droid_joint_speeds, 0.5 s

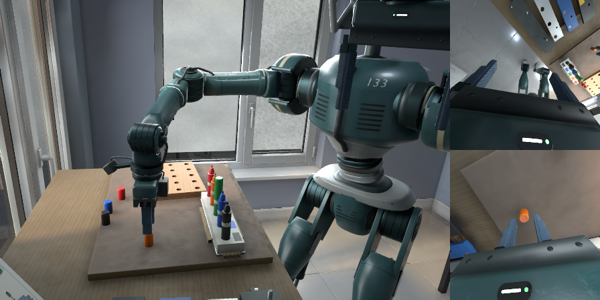R joints 90 34 -105 71 -85 76 -102, 565 -228 73, 0 -1 -100, -66 -76 0, 35. L joints 138 27 -124 65 -49 101 -150, 508 225 424, 0 0 -100, 0 -100 0, 110. Torso joints 380. Base. Camera 950 371 509, -68 -65 -34, -70 71 4

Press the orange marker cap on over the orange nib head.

[-0.06, -0.03, -0.01, -0.05, -0.02, -0.05, -0.01, 0.68, 0.00, 0.00, 0.00, 0.00, 0.00, 0.00, 0.00, 0.00, 0.000, 0.000, 0.000, 0.000]
